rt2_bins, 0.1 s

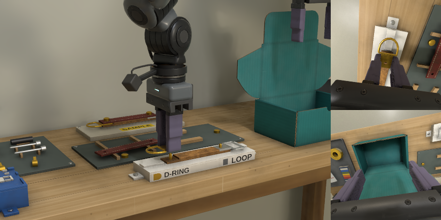R 253 20 237, 0 0 -100, 0 100 0, 94. L 230 420 53, 0 -1 -100, 100 -1 0, 23. Base. Camera -568 900 358, 83 -49 -25, -51 -86 0

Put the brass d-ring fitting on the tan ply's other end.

0 128 128 128 128 128 128 0 128 128 125 128 128 128 254 128 128 128
